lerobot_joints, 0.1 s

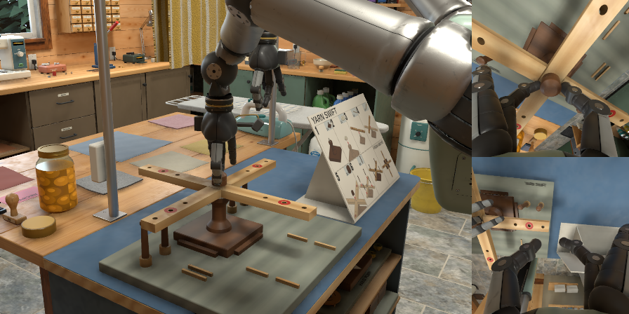R joints 141 38 -140 96 -72 35 -134, 549 -330 301, 1 0 -100, 0 -100 0, 28, tips 0 -24 145, 23 102 130, 0 22 146, -23 101 130. L joints 113 -12 -121 68 -64 34 101, 560 -97 178, 0 0 -100, -32 95 0, 28, tips 0 24 144, 23 -92 138, 0 -22 146, -23 -95 135. Torso joints 809. Base. Camera 126 819 548, 38 -87 -31, -92 -40 2
{"right_j1.pos": 140.8, "right_j2.pos": 38.4, "right_j3.pos": -140.4, "right_j4.pos": 96.0, "right_j5.pos": -72.3, "right_j6.pos": 35.2, "right_j7.pos": -133.8, "right_grip.pos": 22, "right_thumb_x.pos": 0.0, "right_thumb_y.pos": -23.8, "right_thumb_z.pos": 144.9, "right_index_x.pos": 23.0, "right_index_y.pos": 101.5, "right_index_z.pos": 130.2, "right_middle_x.pos": 0.0, "right_middle_y.pos": 21.7, "right_middle_z.pos": 146.2, "right_ring_x.pos": -23.0, "right_ring_y.pos": 101.3, "right_ring_z.pos": 130.4, "left_j1.pos": 113.3, "left_j2.pos": -12.0, "left_j3.pos": -120.8, "left_j4.pos": 68.5, "left_j5.pos": -63.9, "left_j6.pos": 33.8, "left_j7.pos": 100.8, "left_grip.pos": 22, "left_thumb_x.pos": 0.0, "left_thumb_y.pos": 24.2, "left_thumb_z.pos": 144.5, "left_index_x.pos": 23.0, "left_index_y.pos": -92.1, "left_index_z.pos": 137.8, "left_middle_x.pos": 0.0, "left_middle_y.pos": -21.5, "left_middle_z.pos": 145.7, "left_ring_x.pos": -23.0, "left_ring_y.pos": -95.5, "left_ring_z.pos": 135.3, "t1.pos": 808.8, "forward.pos": 0.0, "left.pos": 0.0, "turn_left.pos": 0.0}

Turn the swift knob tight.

{"right_j1.pos": 140.8, "right_j2.pos": 38.4, "right_j3.pos": -140.3, "right_j4.pos": 96.0, "right_j5.pos": -72.3, "right_j6.pos": 35.2, "right_j7.pos": -133.8, "right_grip.pos": 22, "right_thumb_x.pos": 0.0, "right_thumb_y.pos": -23.3, "right_thumb_z.pos": 145.1, "right_index_x.pos": 23.0, "right_index_y.pos": 103.2, "right_index_z.pos": 129.3, "right_middle_x.pos": 0.0, "right_middle_y.pos": 22.9, "right_middle_z.pos": 146.6, "right_ring_x.pos": -23.0, "right_ring_y.pos": 103.1, "right_ring_z.pos": 128.7, "left_j1.pos": 116.2, "left_j2.pos": -12.9, "left_j3.pos": -125.3, "left_j4.pos": 70.7, "left_j5.pos": -57.7, "left_j6.pos": 37.1, "left_j7.pos": 76.9, "left_grip.pos": 11, "left_thumb_x.pos": 0.0, "left_thumb_y.pos": 13.4, "left_thumb_z.pos": 141.4, "left_index_x.pos": 23.0, "left_index_y.pos": -88.3, "left_index_z.pos": 140.1, "left_middle_x.pos": 0.0, "left_middle_y.pos": -6.3, "left_middle_z.pos": 140.9, "left_ring_x.pos": -23.0, "left_ring_y.pos": -89.4, "left_ring_z.pos": 139.6, "t1.pos": 808.7, "forward.pos": 0.1, "left.pos": 0.0, "turn_left.pos": 0.0}
